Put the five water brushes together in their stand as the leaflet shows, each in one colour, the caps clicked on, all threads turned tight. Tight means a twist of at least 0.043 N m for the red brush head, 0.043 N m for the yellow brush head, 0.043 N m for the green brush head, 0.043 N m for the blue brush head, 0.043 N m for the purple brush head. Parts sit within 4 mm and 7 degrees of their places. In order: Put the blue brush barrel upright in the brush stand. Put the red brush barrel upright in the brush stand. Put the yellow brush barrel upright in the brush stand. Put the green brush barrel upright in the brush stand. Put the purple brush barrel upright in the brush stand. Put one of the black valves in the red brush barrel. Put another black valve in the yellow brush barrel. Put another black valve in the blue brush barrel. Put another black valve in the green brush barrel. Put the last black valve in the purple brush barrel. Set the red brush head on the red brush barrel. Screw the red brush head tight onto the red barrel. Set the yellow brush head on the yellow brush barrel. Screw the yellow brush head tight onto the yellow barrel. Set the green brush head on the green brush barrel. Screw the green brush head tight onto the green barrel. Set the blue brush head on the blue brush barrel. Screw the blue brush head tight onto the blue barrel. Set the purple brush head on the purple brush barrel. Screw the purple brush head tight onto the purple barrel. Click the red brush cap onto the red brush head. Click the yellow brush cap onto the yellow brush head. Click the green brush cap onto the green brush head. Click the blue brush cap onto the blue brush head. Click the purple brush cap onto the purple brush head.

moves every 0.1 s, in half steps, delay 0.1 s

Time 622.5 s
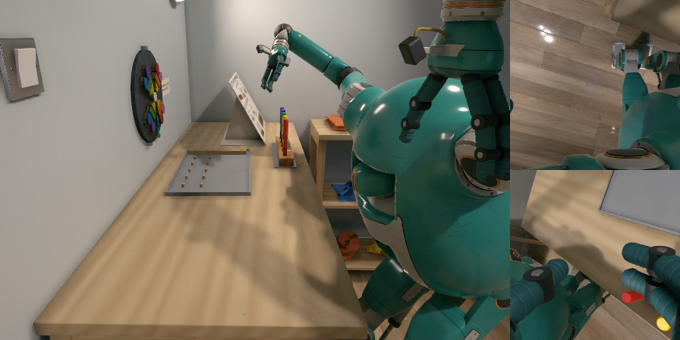C520 R516536560479561423459566563042t500470646i512529646m488529647e586540577 L562534358500600500474500597126t500575645i512426647m488426647e600513305

R513430453445486483500e484498503
R516428461448480480500
R518432468453474476500
R521434476458470472500
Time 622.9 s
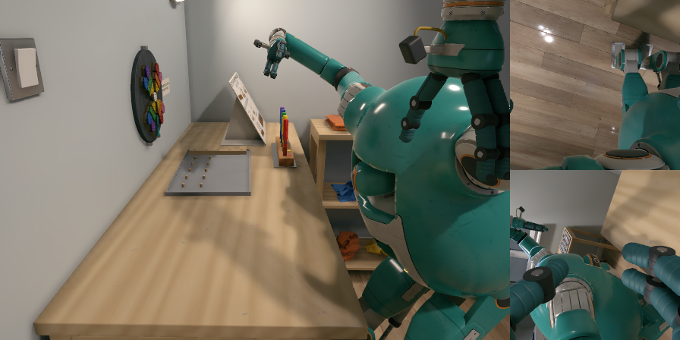C520 R519521548493527404464589528042t500470646i512529646m488529647e583539577 L562534358500600500475500597126t500575645i512426647m488426647e600512305

R521434482466466470500
R521436486472464468500
R518446491481466471500e460496499
R518456496491468475500e447524500
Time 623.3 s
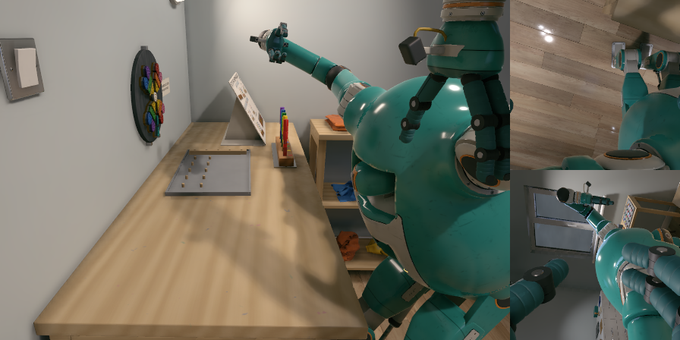C520 R524506544520500402483598497042t500470646i512529646m488529647e576537578 L562534358500600500474500597126t500575645i512426647m488426647e600512305

R516462498495470480500e438540499
R519464500500472481500e435544495
R522464503504472482500e429542491
R525464504506472481500e433528490
